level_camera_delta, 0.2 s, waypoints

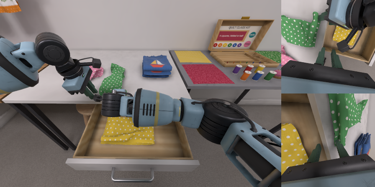R -88 400 385, 0 68 73, 0 -73 68, 48. L -201 305 337, 17 96 20, -2 21 -98, 21. Base. Head 0 42. Camera 1174, 0 67 74, 100 0 0

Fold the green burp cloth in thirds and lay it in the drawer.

R500503501501501499500 L500500500 B500500500
